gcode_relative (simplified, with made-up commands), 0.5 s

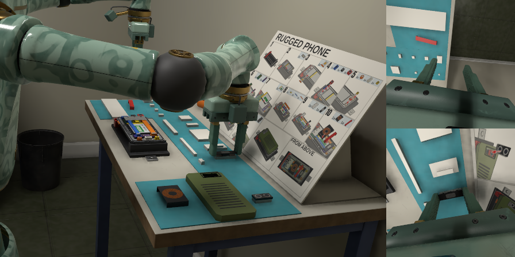R 601 -173 21, 0 0 -100, 100 2 0, 51. L 502 291 112, 0 0 -100, 11 99 0, 58. Base. Camera 167 -1055 403, 35 88 -33, 94 -34 10

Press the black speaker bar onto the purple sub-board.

T1 G91 G1 X-6.4 Y2.7 Z18.1 A0.0 B0.0 C0.0 S40.8
